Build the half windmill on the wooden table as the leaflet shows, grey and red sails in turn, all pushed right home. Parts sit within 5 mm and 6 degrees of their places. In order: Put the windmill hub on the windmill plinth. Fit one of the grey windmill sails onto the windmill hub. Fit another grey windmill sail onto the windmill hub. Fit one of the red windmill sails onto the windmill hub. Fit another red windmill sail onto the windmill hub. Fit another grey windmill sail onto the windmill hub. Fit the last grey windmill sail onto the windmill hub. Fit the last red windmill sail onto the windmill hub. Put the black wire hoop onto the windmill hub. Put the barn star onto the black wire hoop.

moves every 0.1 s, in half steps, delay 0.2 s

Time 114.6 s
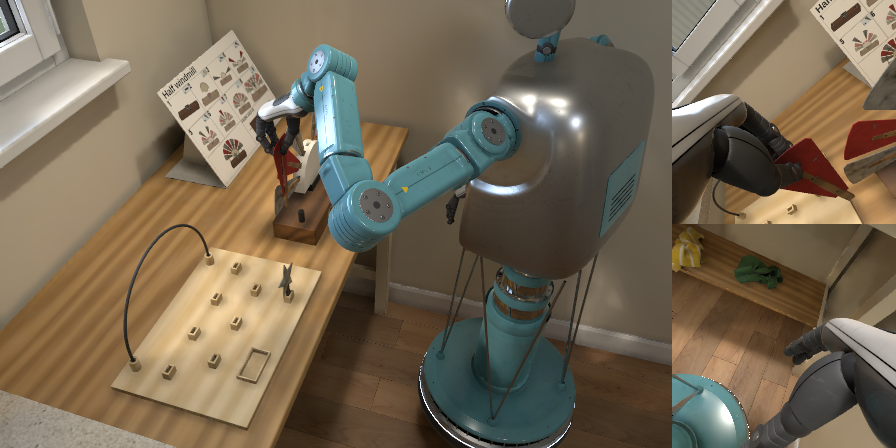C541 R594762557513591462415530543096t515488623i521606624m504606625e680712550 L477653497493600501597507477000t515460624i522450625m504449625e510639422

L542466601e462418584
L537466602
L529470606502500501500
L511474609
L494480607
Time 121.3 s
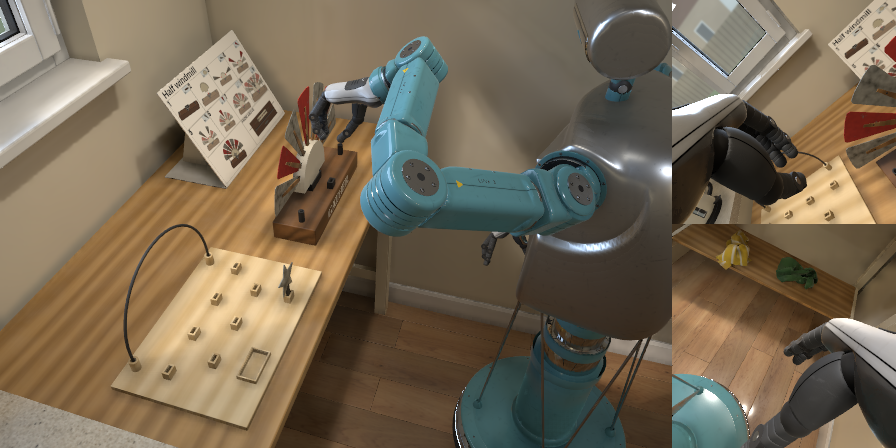C541 R612762515516591463412530537096t515488623i521606624m504606625e698712514 L497643478469595506592532478017t515469624i522437625m504437626e525621398

L407532450505504517500
L407532448505504515500
L405532450504504511500
L403532451503502508500
L404532453503500506500
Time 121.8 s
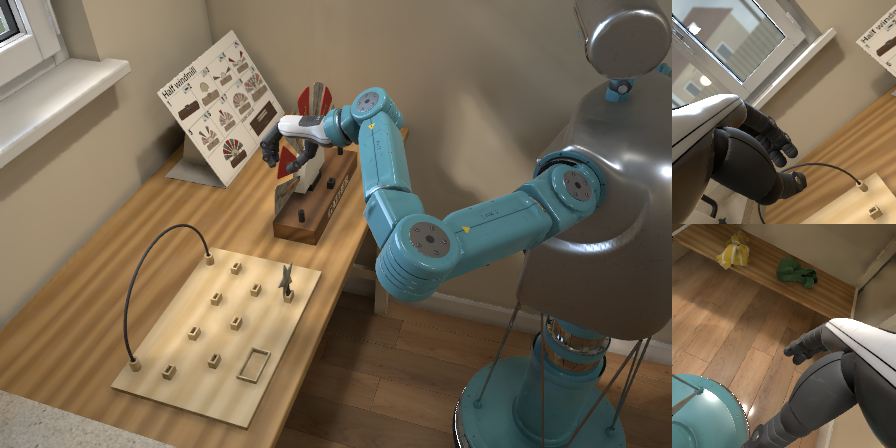C541 R612762515516591463412530537096t515488623i521606624m504606625e698712514 L472651465456589511586545476017t515469624i522437625m504437626e530636384

L404532453503500506500
L404532453
L404532455501502508500
L403534457504502511500e493502505
L405538459504504513500e490500510
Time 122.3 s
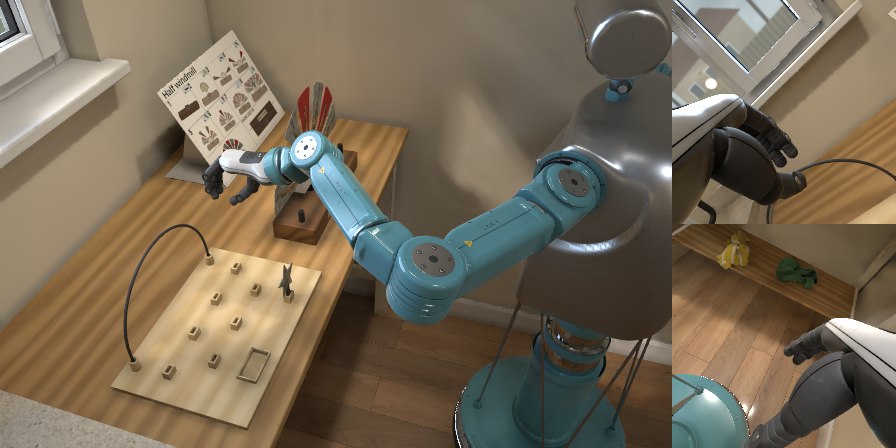C541 R612762515516591463412530537096t515488623i521606624m504606625e698712514 L446660453452587513584549476017t515469624i522437625m504437626e532640381

L408540462507504517500e485500517
L417542470507502515500
L430540482504502513500
L452534495
L472524503503502504500
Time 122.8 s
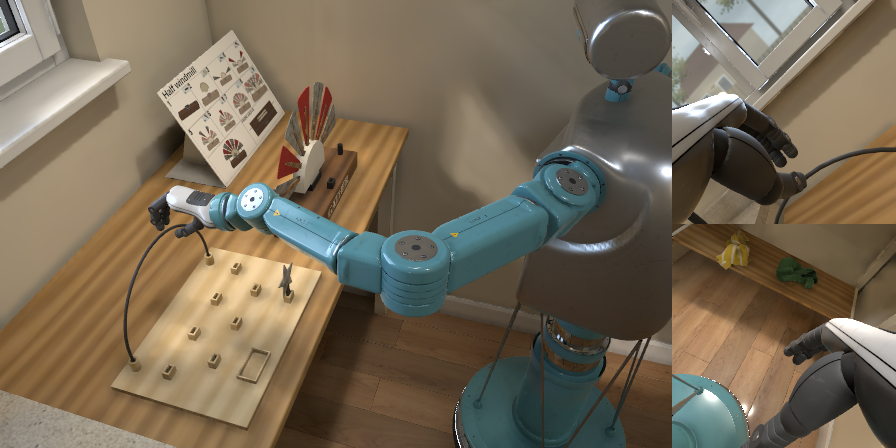C541 R612762515516591463412530537096t515488623i521606624m504606625e698712514 L423671444443580518576560476017t515469624i522437625m504437626e528641387

L489512504
L496502503
hold
hold
hold
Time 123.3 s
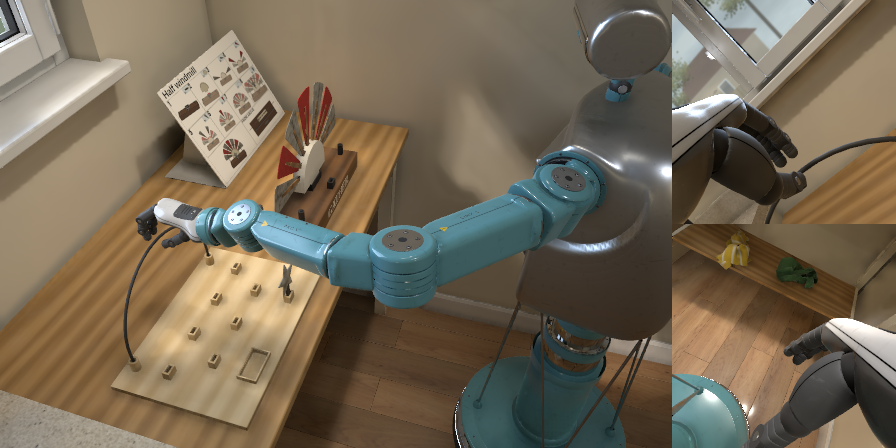C541 R612762515516591463412530537096t515488623i521606624m504606625e698712514 L419674444442579519575562476017t515469624i522437625m504437626e526642390

hold
L494508501
L487516504500498500500
L481526508
L477528508
L481524506
L489516504
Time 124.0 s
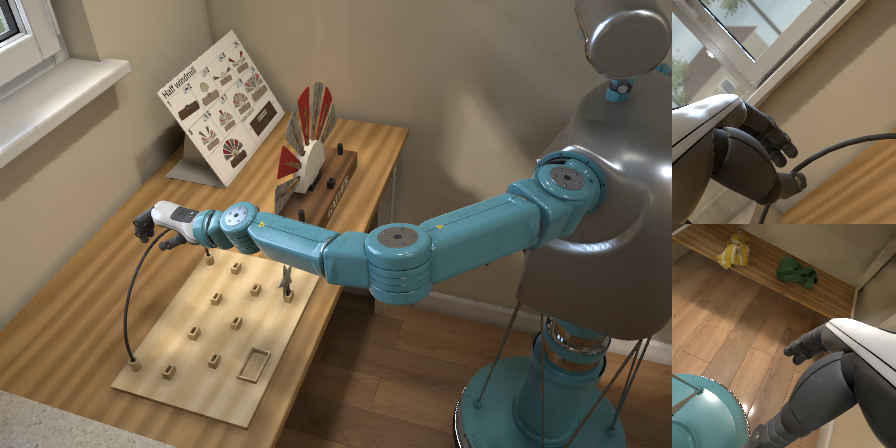C541 R612762515516591463412530537096t515488623i521606624m504606625e698712514 L416678445441579519575561477017t515469624i522437625m504437626e523643394

L496508501
hold
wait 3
Lt500496500i500506498m500504499
hold
Lt500496500i500506498m500504499
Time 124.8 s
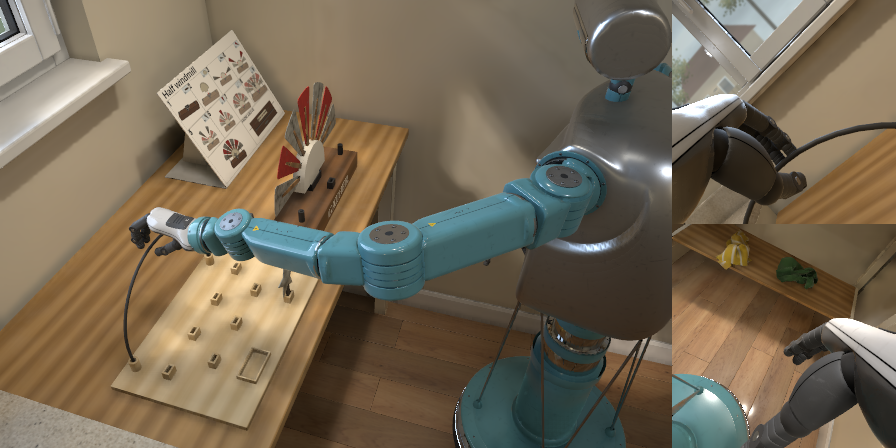C541 R612762515516591463412530537096t515488623i521606624m504606625e698712514 L414681446441579519575562477017t515469624i522437625m504437626e522645396

Lt500495500i499506498m500504499
Lt501494500i499506498m500504499
Lt501494499i499506498m500504499
Lt501493498i500506497m500504498
Li500506497m500504498
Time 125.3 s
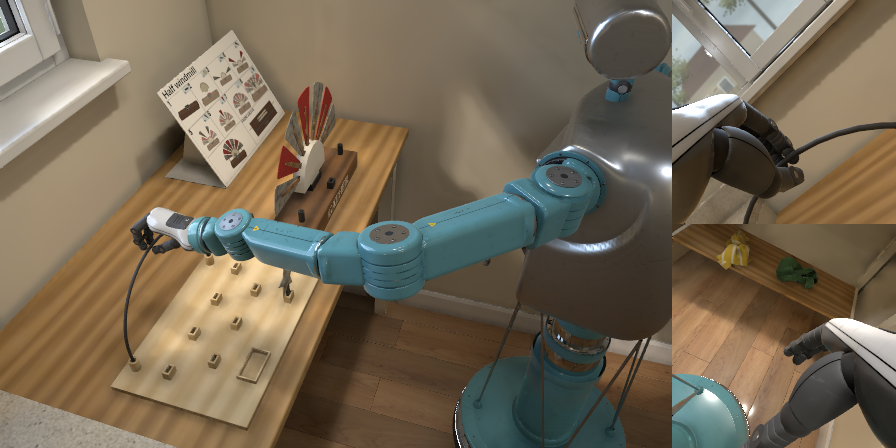C541 R612762515516591463412530537096t515488623i521606624m504606625e698712514 L414681446441579519575562477000t516461624i521448622m504444624e522645396

Lm500504499
hold
Lm500502500
hold
hold
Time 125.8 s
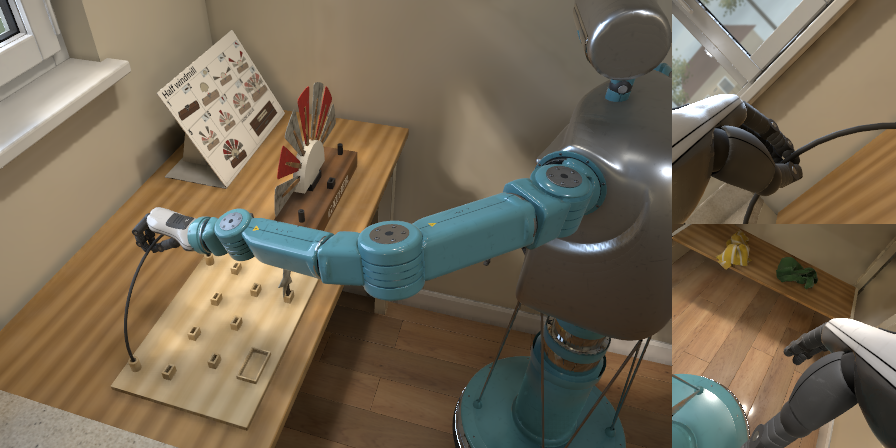C541 R612762515516591463412530537096t515488623i521606624m504606625e698712514 L414681446441579519575562477000t516460624i521450621m504450622e522645396

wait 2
L500498500
hold
L502494500
L502490500
L504484499t501495499
L508480499i499505498
L512474500
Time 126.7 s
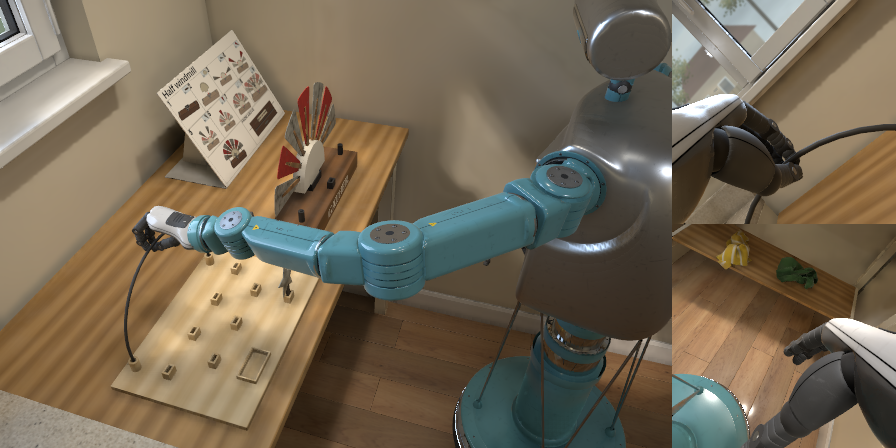C541 R612762515516591463412530537096t515488623i521606624m504606625e698712514 L414679446441579519575562477000t516460624i521450621m504450622e522644396

L514468499
L522462500i500505497
L531458500
L540456499
L547452502
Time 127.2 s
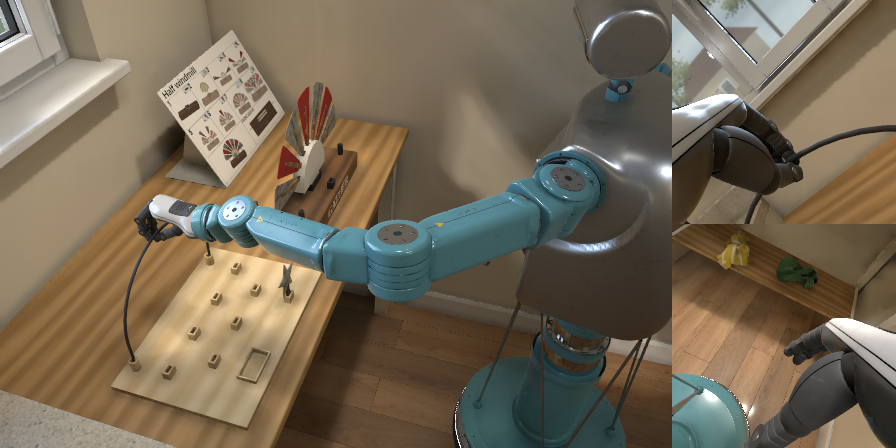C541 R612762515516591463412530537096t515488623i521606624m504606625e698712514 L418671445441579518575562477000t516460624i521451621m504450622e526640390

L558450504
L566448504
L574446507m500500499
L581446511
L584448517
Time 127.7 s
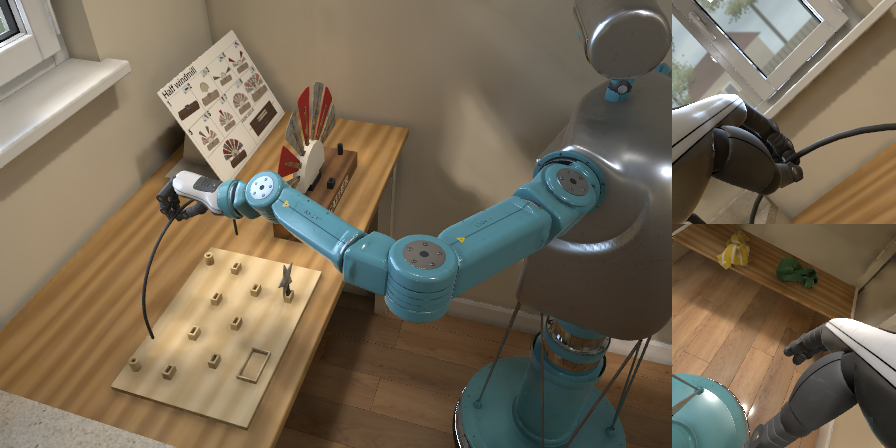C541 R612762515516591463412530537096t515488623i521606624m504606625e698712514 L435657446441579518575562477000t516460624i521451620m504450622e533641380

L586450525
L586454535i499504498
L583458544
L577468555
L573474566
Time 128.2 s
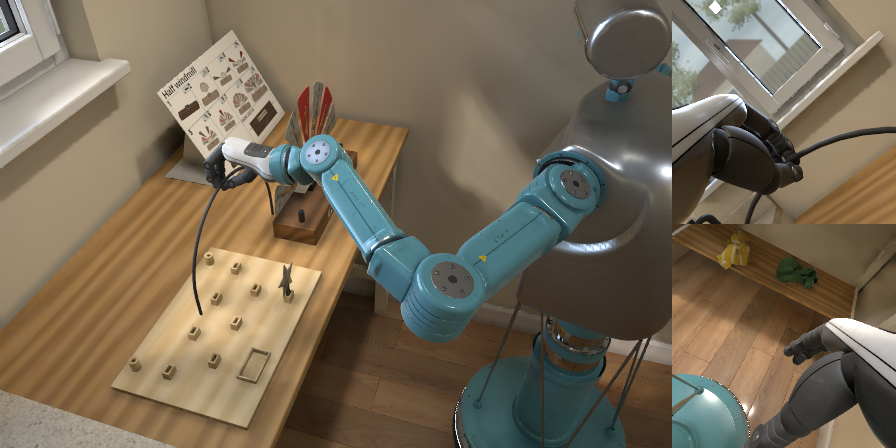C541 R612762515516591463412530537096t515488623i521606624m504606625e698712514 L456645452441579519575562477000t516460624i521451620m504450621e537642376

Re498500500 L569482579e468460538
L563488586
L555494591
L550504596
L545508600e461448588
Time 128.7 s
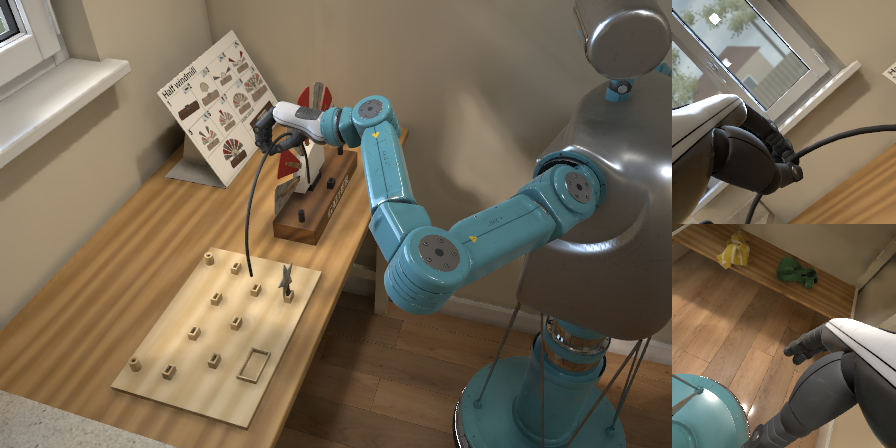C541 R612762515516591463412530537096t515488623i521606624m504606625e698712514 L476640474441579519575562477000t516460624i521451620m504450621e529632387

L541512600
L537516601
L535522601
L531524602e484478611
L527526601e492484611
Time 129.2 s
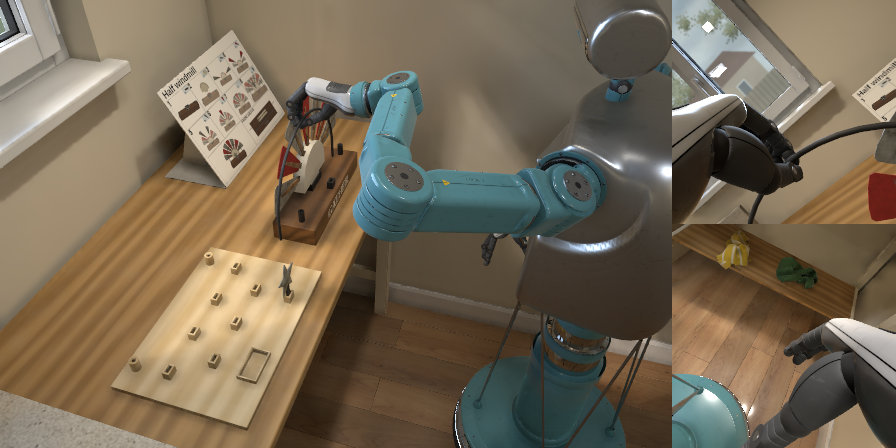C541 R612762515516591463412530537096t515488623i521606624m504606625e698712514 L486643498441579518575562477000t516460624i521451620m504450621e520621414

L522528596e497496606
L519530590e502504597
L513530583500502500500e505508584
L507528574e507512572
L501526563e510512563
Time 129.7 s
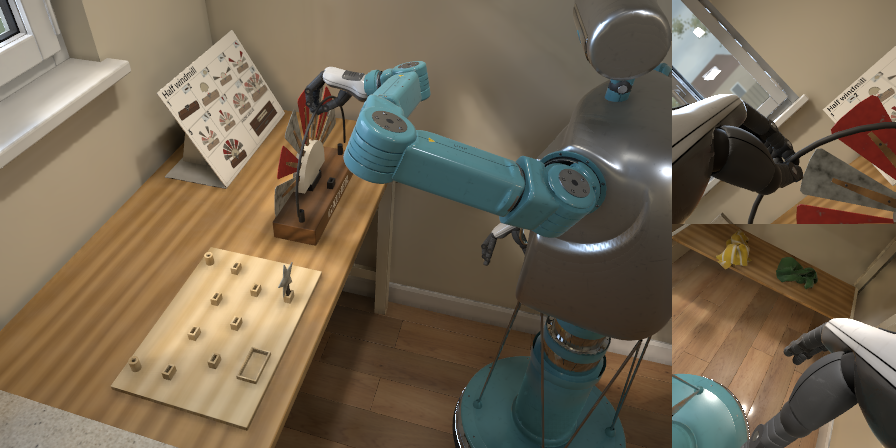C541 R612762515516591463412530537096t515488623i521606624m504606625e698712514 L492651524441579518575561477000t516460624i521451620m504450621e519620441

L497522551
L495518540
L495514529
L495510519
L494506511
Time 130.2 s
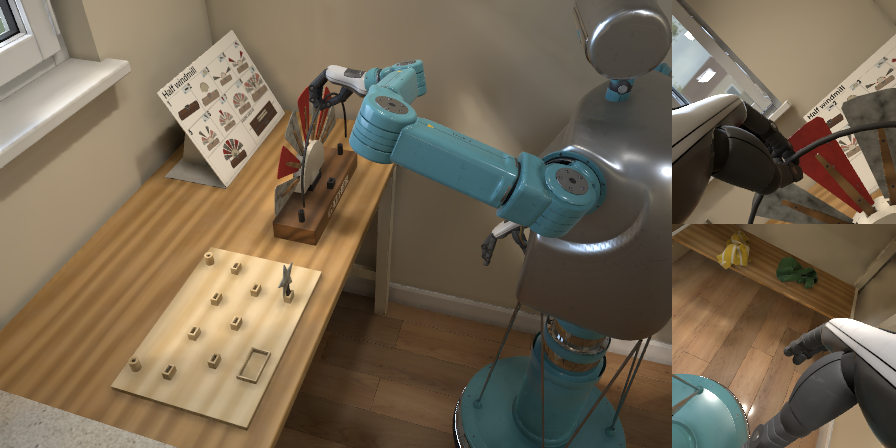C541 R612762515516591463412530537096t515488623i521606624m504606625e698712514 L492657538442579518575561476000t516460624i521451620m504450621e522624453

L495504507
L499502504
hold
hold
hold
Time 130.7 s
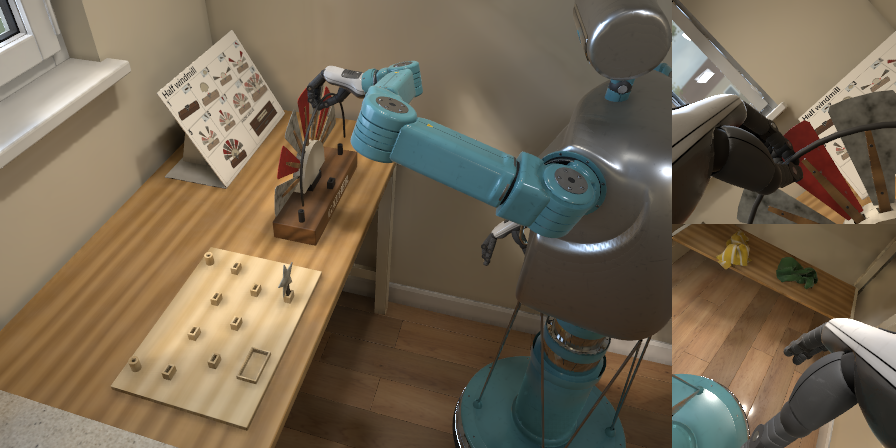C541 R612762515516591463412530537096t515488623i521606624m504606625e698712514 L491659541441579519575561476000t516460624i521451620m504450621e522625455

L498500500
hold
L498500500500498500500
L496498501
L496498501500498500500
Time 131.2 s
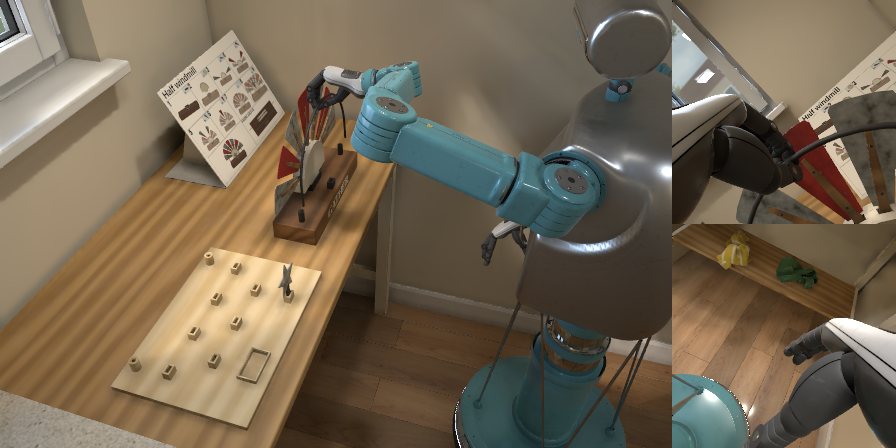C541 R612762515516591463412530537096t515488623i521606624m504606625e698712514 L490659541441579519575561476000t516460624i521451620m504450621e522625455

L496500499500498500500
L496500499500498500500
L496500501500498500500
hold
L500500500
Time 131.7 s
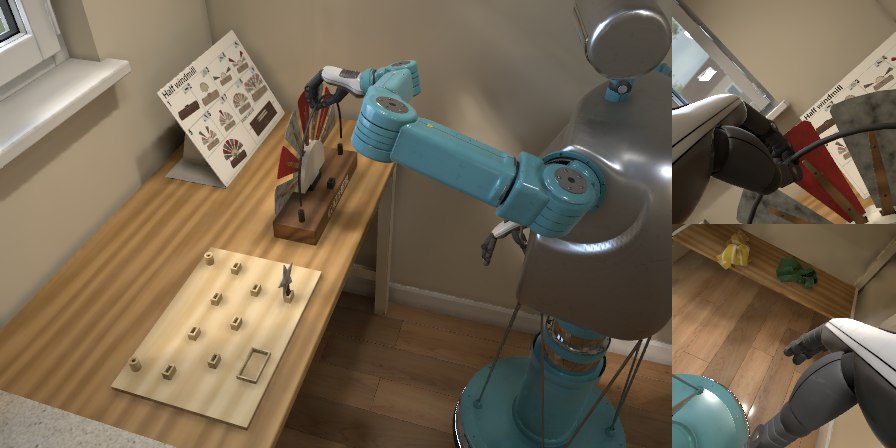C541 R612762515516591463412530537096t515488623i521606624m504606625e698712514 L489659541441579517576561478000t516460624i521451620m504450621e522625456

hold
hold
L500502500
L500504500
hold
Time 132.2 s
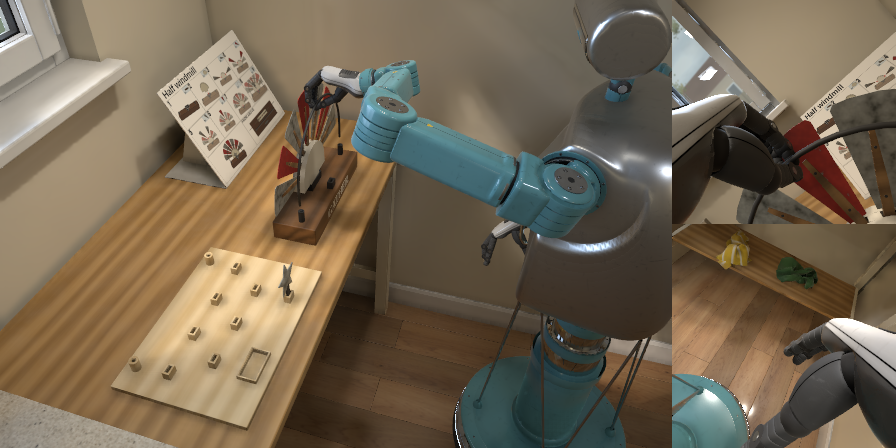C541 R612762515516591463412530537096t515488623i521606624m504606625e698712514 L489659541441579517576561478000t516460624i521451620m504450621e522625456

hold
hold
hold
hold
L500502500
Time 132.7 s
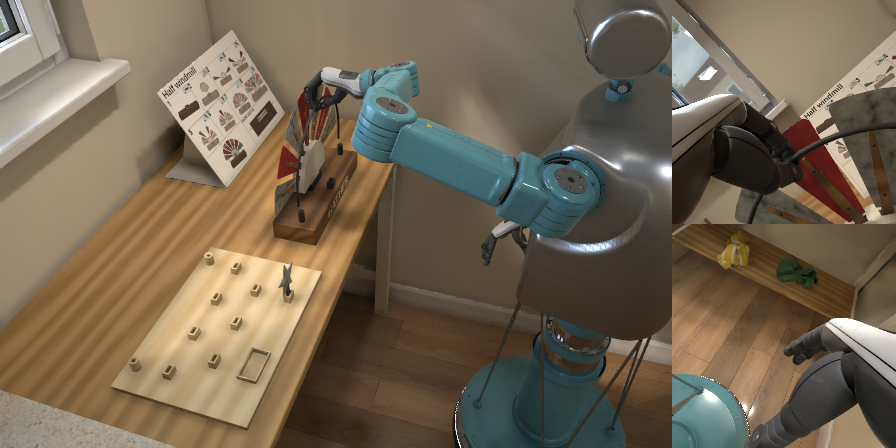C541 R612762515516591463412530537096t515488623i521606624m504606625e698712514 L489659541441579517576561478000t516460624i521451620m504450621e522626456

L500504500
hold
hold
hold
hold
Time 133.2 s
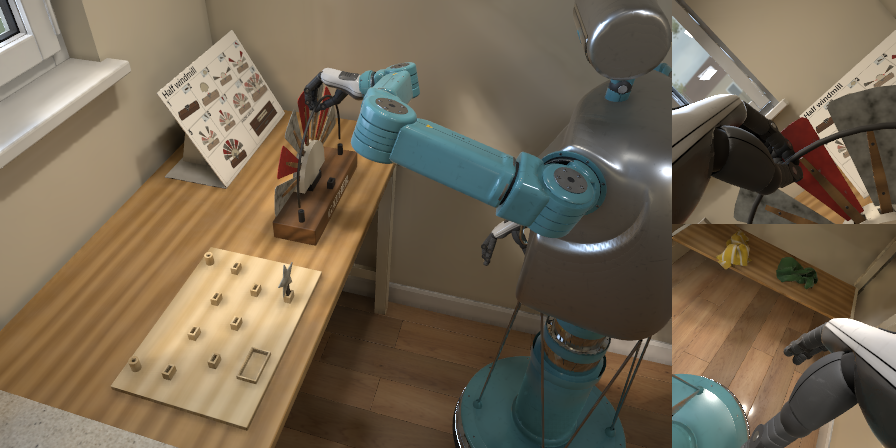C541 R612762515516591463412530537096t515488623i521606624m504606625e698712514 L489660541441579517576561478000t516460624i521451620m504450621e522626456

hold
hold
hold
hold
hold
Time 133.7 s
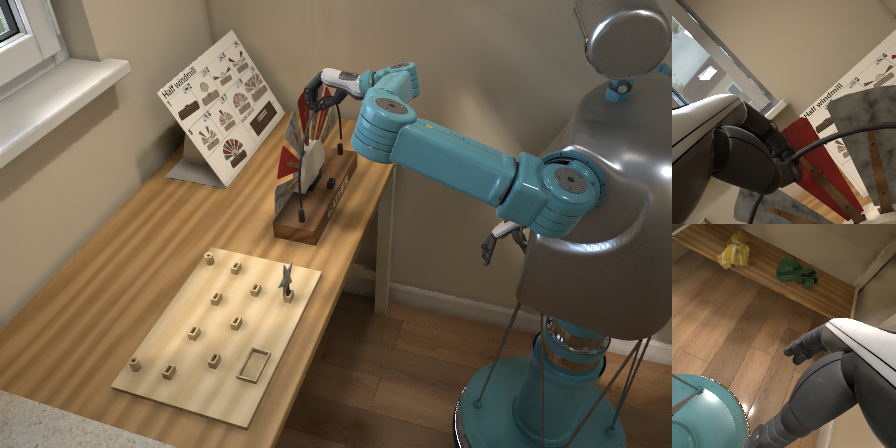C541 R612762515516591463412530537096t515488623i521606624m504606625e698712514 L489660541441579517576561478000t516460624i521451620m504450621e522626456

hold
hold
hold
hold
hold
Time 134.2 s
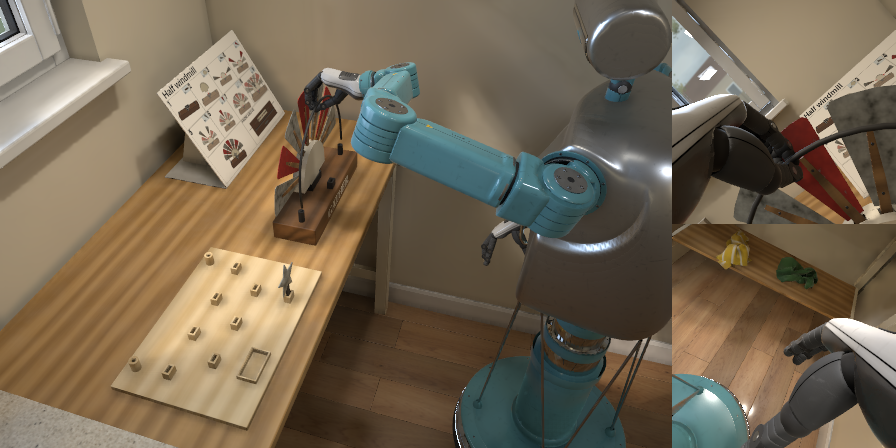C541 R612762515516591463412530537096t515488623i521606624m504606625e698712514 L489660541441579517576561478000t516460624i521451620m504450621e522626456

hold
hold
hold
hold
hold
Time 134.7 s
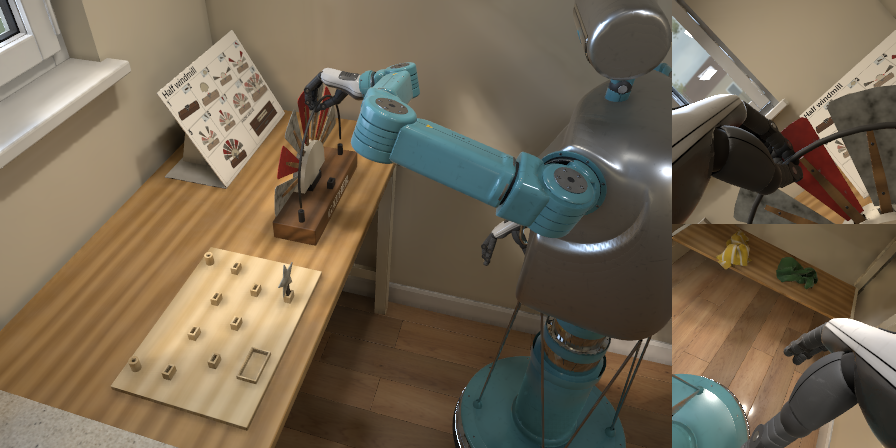C541 R612762515516591463412530537096t515488623i521606624m504606625e698712514 L489660541441579517576561478000t516460624i521451620m504450621e522626456

hold
hold
hold
hold
hold
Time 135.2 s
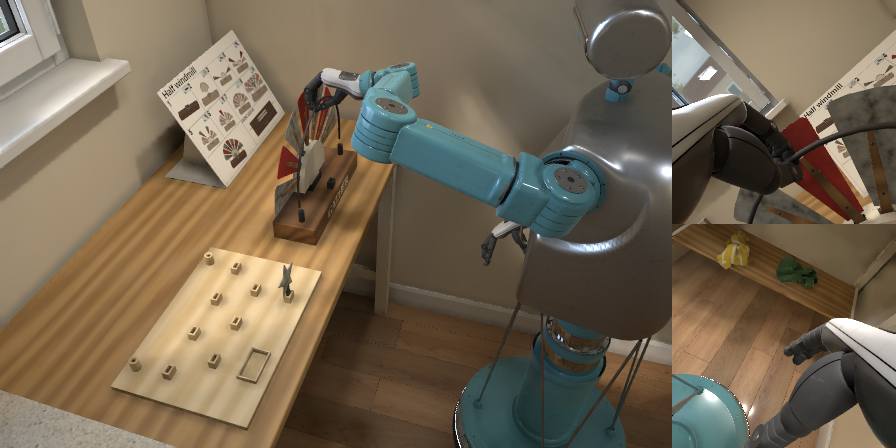C541 R612762515516591463412530537096t515488623i521606624m504606625e698712514 L489660541441579517576561478000t516460624i521451620m504450621e522626456

hold
hold
hold
hold
hold
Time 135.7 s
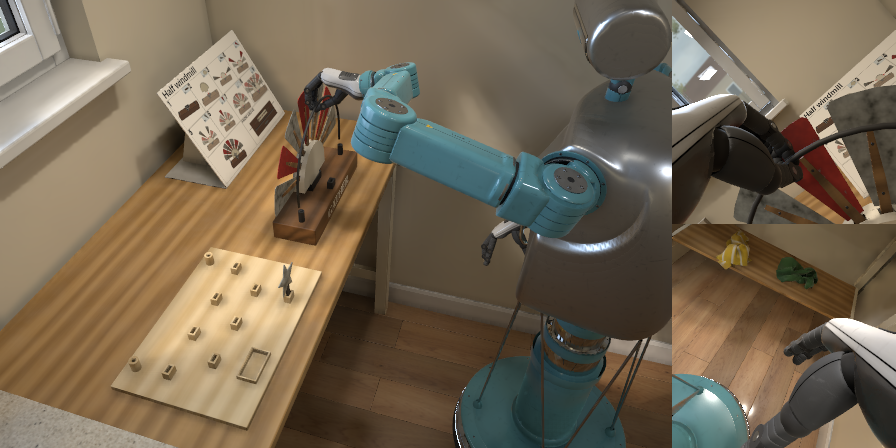C541 R612762515516591463412530537096t515488623i521606624m504606625e698712514 L489660541441579517576561478000t516460624i521451620m504450621e522626456

hold
hold
hold
hold
hold
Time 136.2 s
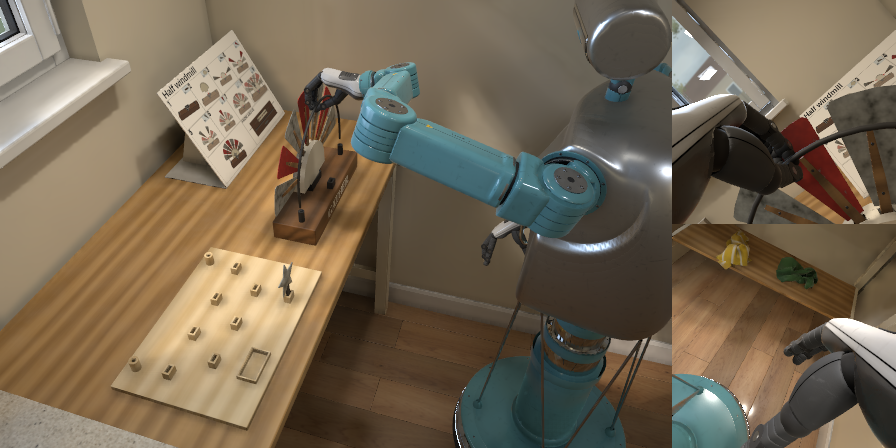C541 R612762515516591463412530537096t515488623i521606624m504606625e698712514 L489660541441579517576561478000t516460624i521451620m504450621e522626456

hold
hold
hold
hold
hold
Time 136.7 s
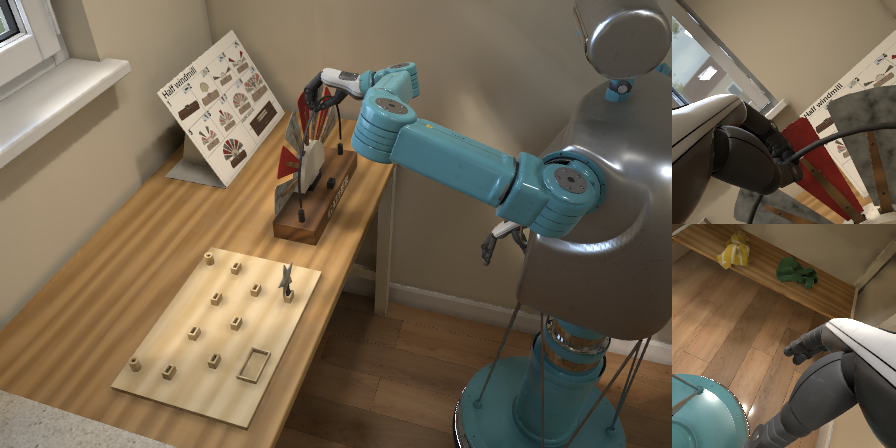C541 R612762515516591463412530537096t515488623i521606624m504606625e698712514 L489660541441579517576561478000t516460624i521451620m504450621e522626456

hold
hold
hold
L500500500
L500502500
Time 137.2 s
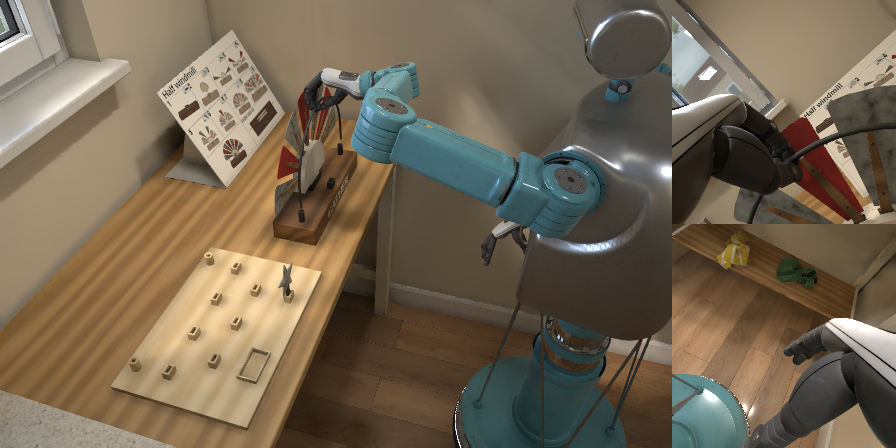C541 R612762515516591463412530537096t515488623i521606624m504606625e698712514 L489660541441579517576561478000t516460624i521451620m504450621e522626456

hold
hold
hold
hold
hold
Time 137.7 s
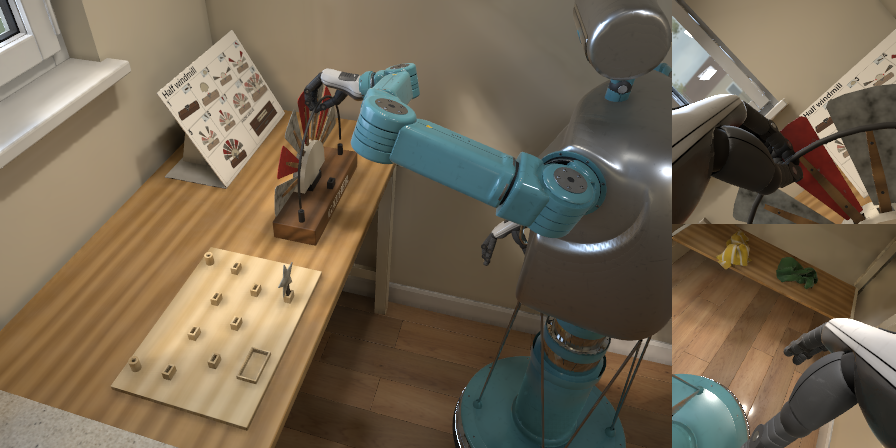C541 R612762515516591463412530537096t515488623i521606624m504606625e698712514 L489660541441579517576561478000t516460624i521451620m504450621e522626456

hold
hold
hold
hold
L500502500
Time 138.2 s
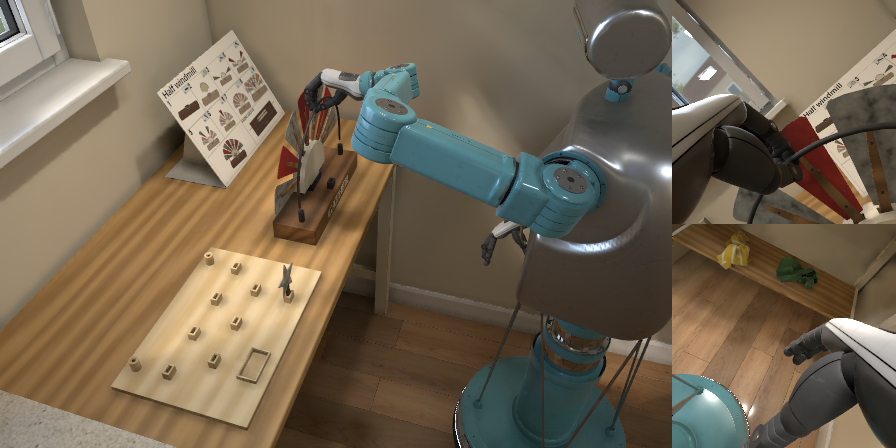C541 R612762515516591463412530537096t515488623i521606624m504606625e698712514 L489660541441579517576561478000t516460624i521451620m504450621e522626456

hold
L502502500
L502502500
hold
L500502498
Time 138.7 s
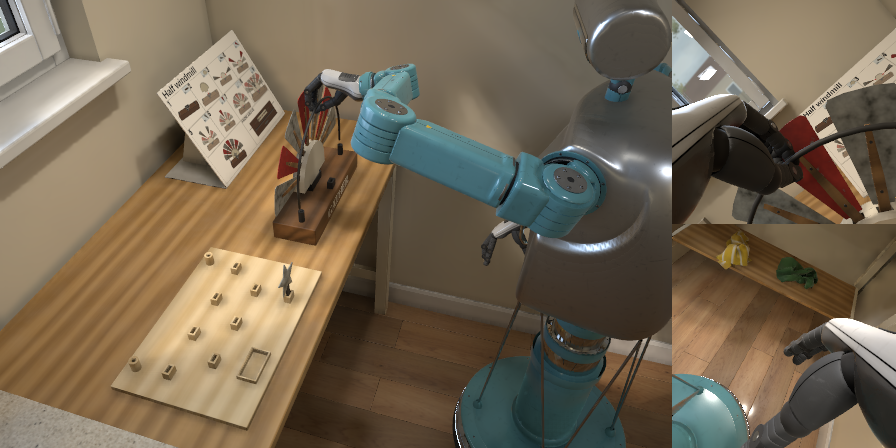C541 R612762515516591463412530537096t515488623i521606624m504606625e698712514 L489661541441579517576561478000t516460624i521451620m504450621e522626456

L500504498
L500508500
L500510500
L500510500
hold
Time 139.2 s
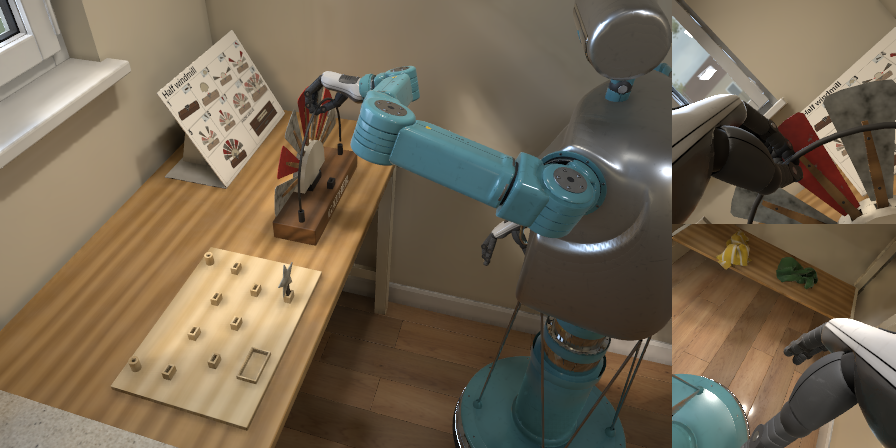C541 R612762515516591463412530537096t515488623i521606624m504606625e698712514 L489662541441579517576561478000t516460624i521451620m504450621e522627456

hold
hold
hold
L500504500
L500510500
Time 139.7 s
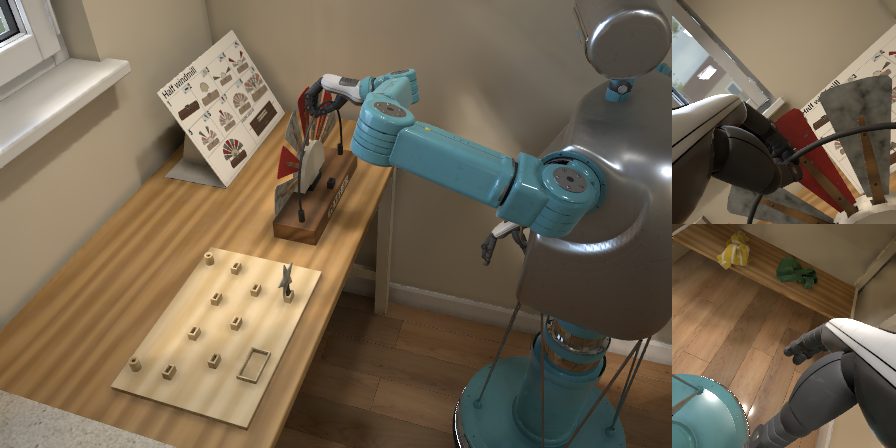C541 R612762515516591463412530537096t515488623i521606624m504606625e698712514 L489663541441579517576561478000t516460624i521451620m504450621e521628456

L500516500e503498508
L500518502e504500509
L503518504e502508510
L503524504
L501520504
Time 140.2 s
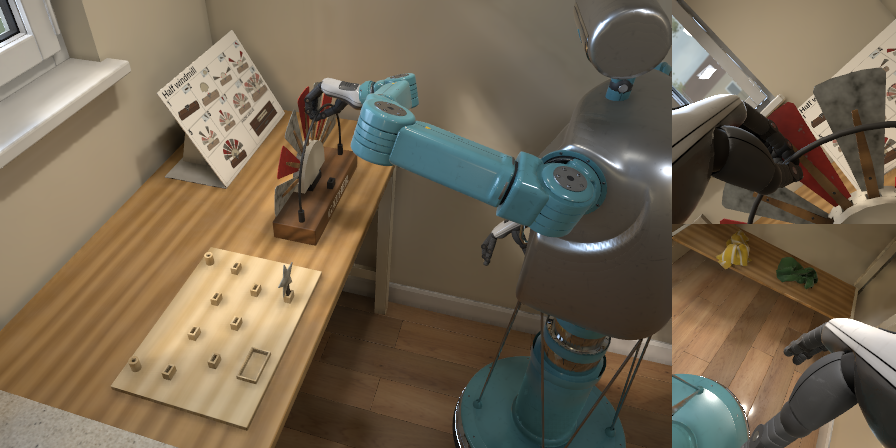C541 R612762515516591463412530537096t515488623i521606624m504606625e698712514 L489667541441579517576562478000t516460624i521451620m504450621e522629457

L503516504500498500500
L502510502
hold
hold
hold
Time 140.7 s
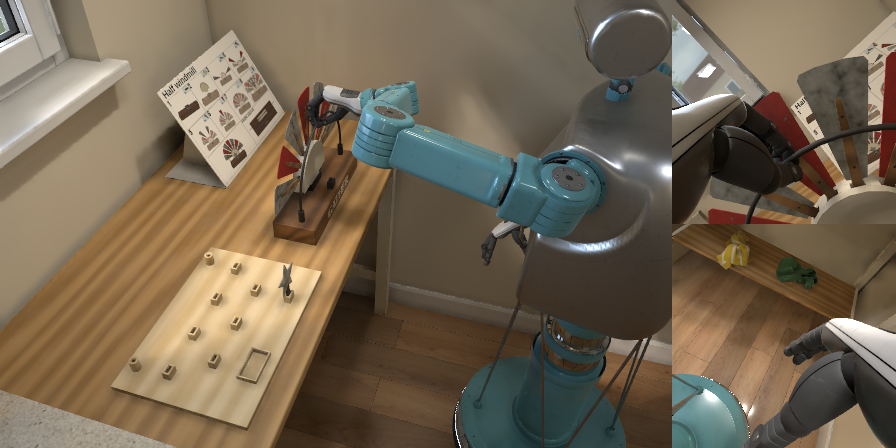C541 R612762515516591463412530537096t515488623i521606624m504606625e698712514 L489671542441579517576562479000t515460624i521451620m504450621e522631459

L500500500498500500500t500509500i500487505m500488504
L502502500496498501500t500515500i500481505m500483504
Lt500515500i500482504m500484503
L502502502
L504502499
L506498499
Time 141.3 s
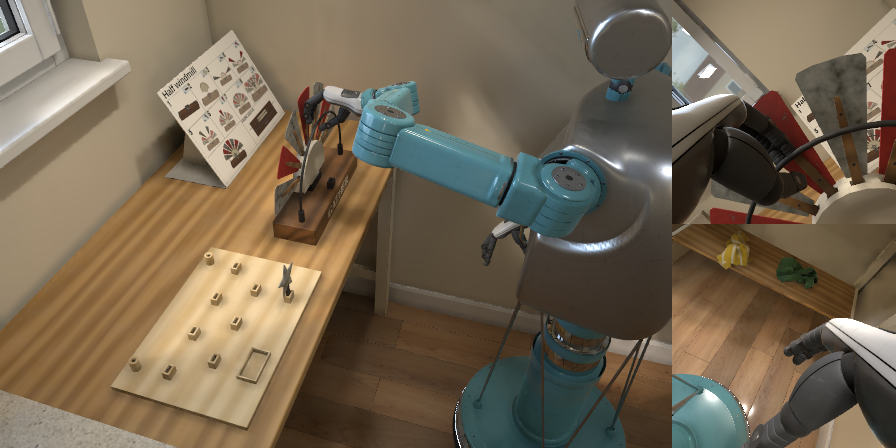C541 R612762515516591463412530537096t515488623i521606624m504606625e698712514 L489671542440579515576561478026t515474624i521432625m504433625e522631460

L512488498
L519476494
L525466479499500496500
L526462463498500490500
L518468432495500485500e484470436
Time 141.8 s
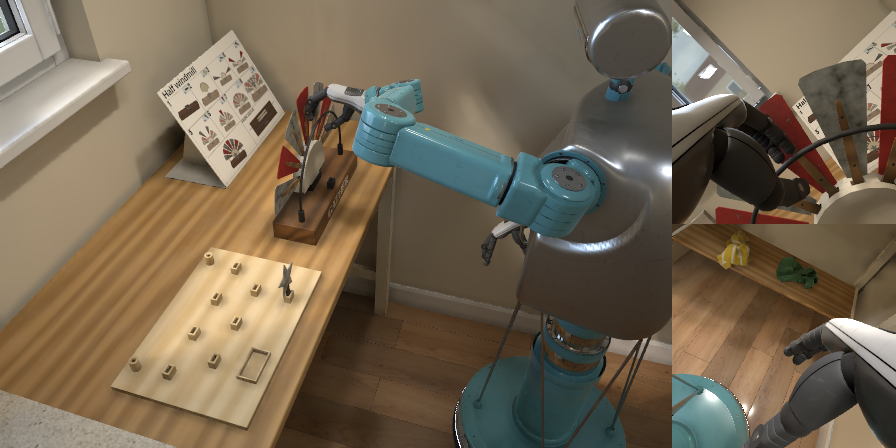C541 R612762515516591463412530537096t515488623i521606624m504606625e698712514 L493668541441579515576561478030t515476624i521431626m504431625e522629458

L507480407494502479500e479470408
L492496392494502481500
L482508389496500487500
L474524391497500492500
L468528392497500494500e501522384
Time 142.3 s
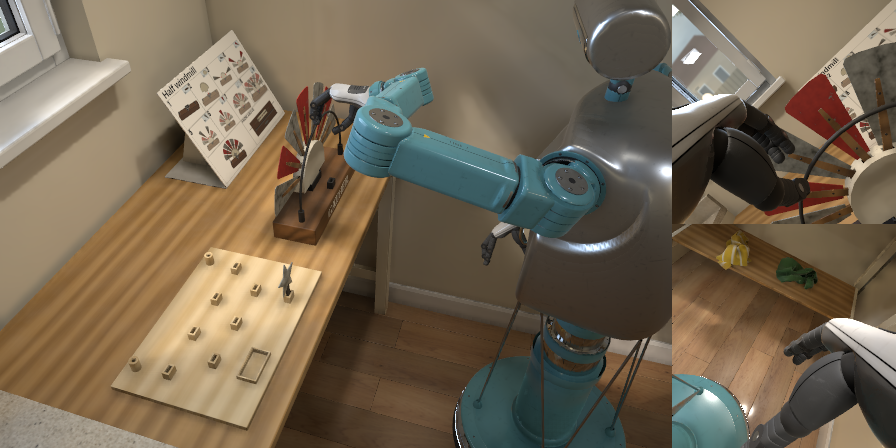C541 R612762515516591463412530537096t515488623i521606624m504606625e698712514 L495663519453587513584549475030t515476624i521430626m504431625e517625434

L466530392e509524384
L466532394e518532387
L467536396e526536389
L465536397500500498500
L465538399499500496500
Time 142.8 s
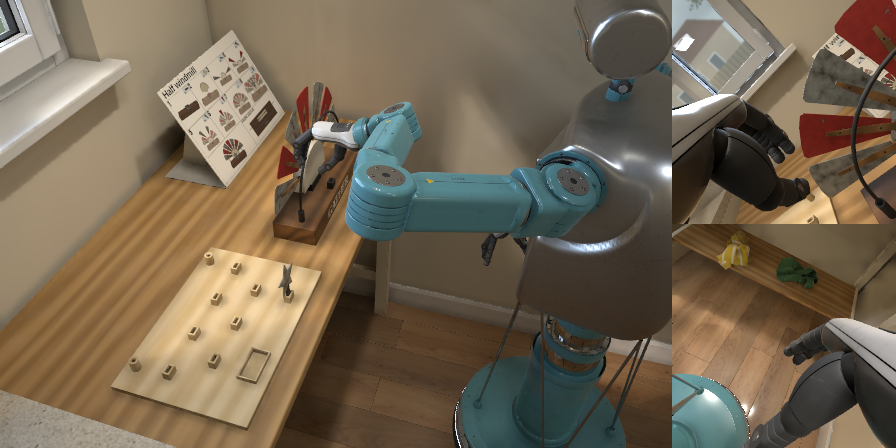C541 R612762515516591463412530537096t515488623i521606624m504606625e698712514 L487671490455589511585546474030t515476624i521430626m504431625e520633403

L467544398499500494500
L468548402499500492500
L471552408497500492500
L473558422497500492500
L481560439499500492500
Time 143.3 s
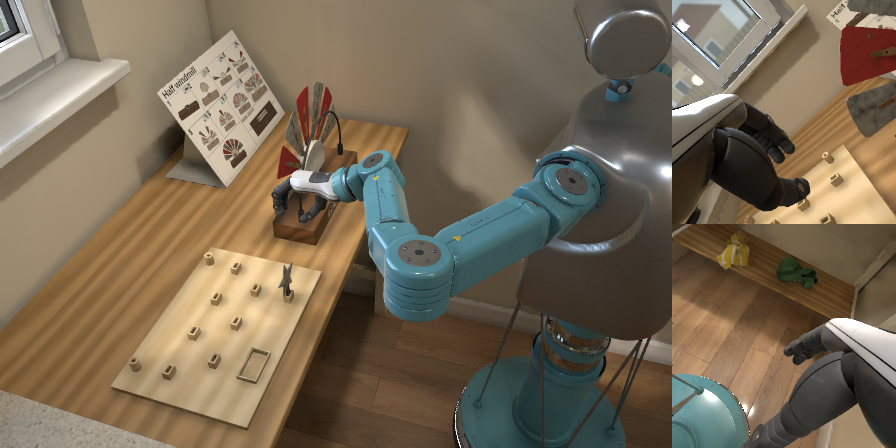C541 R612762515516591463412530537096t515488623i521606624m504606625e698712514 L478683464460591511587542474030t515476624i521430626m504431625e535644378

L489548463
L495532485500500498500
L498518498
hold
hold
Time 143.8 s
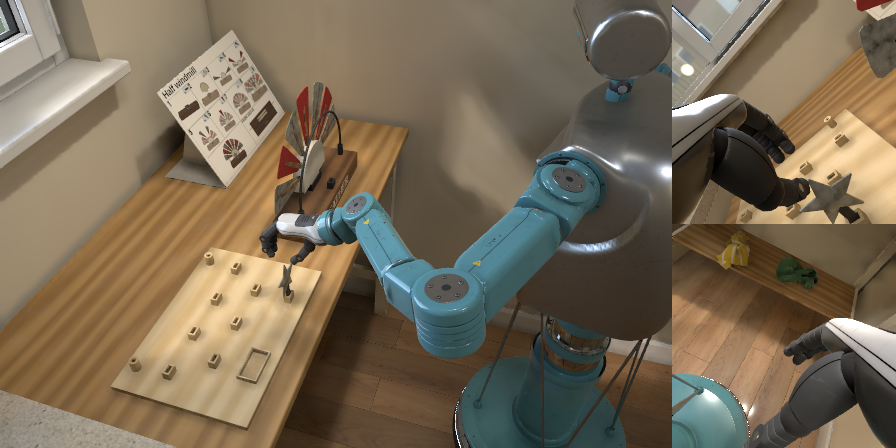C541 R612762515516591463412530537096t515488623i521606624m504606625e698712514 L475695452464593509589537473030t515476624i521430626m504431625e539647373

hold
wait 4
L500516500502502500500t500496500i500506500m500505500
L500534500502504500500
L500552498t500496501i500506500m500505500
L500562498t499497501i500506500m500505500
